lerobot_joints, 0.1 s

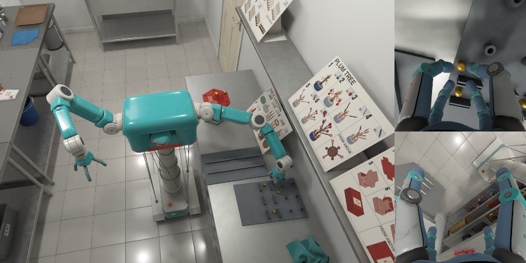R joints 12 144 0 118 -35 78 109, 293 -385 1284, 0 0 -100, 0 100 0, 126, tips 0 -73 123, 72 0 123, 0 72 123, -72 0 123. L joints 36 81 -60 59 -79 65 41, 382 682 919, 0 0 -100, 51 86 0, 31, tips 0 22 123, 22 0 123, 0 -22 123, -22 0 123. Torso joints 560. Base. Camera 1006 40 2451, -58 11 -81, 18 98 0
{"right_j1.pos": 11.7, "right_j2.pos": 144.4, "right_j3.pos": -0.2, "right_j4.pos": 117.7, "right_j5.pos": -35.4, "right_j6.pos": 78.1, "right_j7.pos": 109.2, "right_grip.pos": 100, "right_thumb_x.pos": 0.0, "right_thumb_y.pos": -72.6, "right_thumb_z.pos": 123.2, "right_index_x.pos": 72.4, "right_index_y.pos": 0.0, "right_index_z.pos": 123.3, "right_middle_x.pos": 0.0, "right_middle_y.pos": 72.4, "right_middle_z.pos": 123.3, "right_ring_x.pos": -72.4, "right_ring_y.pos": 0.0, "right_ring_z.pos": 123.3, "left_j1.pos": 36.1, "left_j2.pos": 81.4, "left_j3.pos": -60.3, "left_j4.pos": 58.5, "left_j5.pos": -79.0, "left_j6.pos": 65.5, "left_j7.pos": 41.2, "left_grip.pos": 25, "left_thumb_x.pos": 0.0, "left_thumb_y.pos": 22.4, "left_thumb_z.pos": 122.8, "left_index_x.pos": 22.0, "left_index_y.pos": 0.0, "left_index_z.pos": 122.7, "left_middle_x.pos": 0.0, "left_middle_y.pos": -22.1, "left_middle_z.pos": 123.1, "left_ring_x.pos": -22.0, "left_ring_y.pos": 0.0, "left_ring_z.pos": 122.9, "t1.pos": 559.8, "forward.pos": 0.0, "left.pos": 0.0, "turn_left.pos": 0.0}

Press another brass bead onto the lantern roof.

{"right_j1.pos": 11.6, "right_j2.pos": 144.4, "right_j3.pos": -0.1, "right_j4.pos": 117.7, "right_j5.pos": -35.4, "right_j6.pos": 78.1, "right_j7.pos": 109.2, "right_grip.pos": 100, "right_thumb_x.pos": 0.0, "right_thumb_y.pos": -72.5, "right_thumb_z.pos": 123.2, "right_index_x.pos": 72.3, "right_index_y.pos": 0.0, "right_index_z.pos": 123.3, "right_middle_x.pos": 0.0, "right_middle_y.pos": 72.3, "right_middle_z.pos": 123.3, "right_ring_x.pos": -72.3, "right_ring_y.pos": 0.0, "right_ring_z.pos": 123.3, "left_j1.pos": 35.9, "left_j2.pos": 79.3, "left_j3.pos": -60.6, "left_j4.pos": 56.4, "left_j5.pos": -79.4, "left_j6.pos": 64.6, "left_j7.pos": 40.0, "left_grip.pos": 24, "left_thumb_x.pos": 0.0, "left_thumb_y.pos": 21.7, "left_thumb_z.pos": 122.8, "left_index_x.pos": 21.5, "left_index_y.pos": 0.0, "left_index_z.pos": 122.8, "left_middle_x.pos": 0.0, "left_middle_y.pos": -22.2, "left_middle_z.pos": 123.0, "left_ring_x.pos": -21.7, "left_ring_y.pos": 0.0, "left_ring_z.pos": 122.8, "t1.pos": 559.7, "forward.pos": 0.1, "left.pos": 0.0, "turn_left.pos": 0.0}
